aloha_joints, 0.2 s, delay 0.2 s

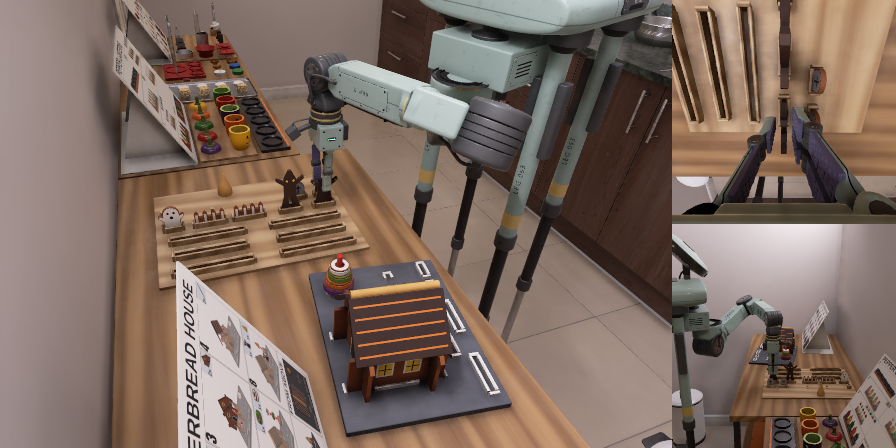R joints -49 109 72 137 64 88 -70, 500 -127 77, 0 0 -100, -35 -94 0, 21. Torso joints 574. Base. Camera 1081 579 618, -53 -61 -59, -77 64 3
[-0.862, 1.898, 1.249, 2.395, 1.117, 1.537, -1.219, 0.17, 0.574, 0.000, 0.000, 0.000]

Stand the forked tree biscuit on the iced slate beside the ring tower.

[-0.862, 1.898, 1.250, 2.395, 1.117, 1.537, -1.218, 0.07, 0.574, 0.000, 0.000, 0.000]
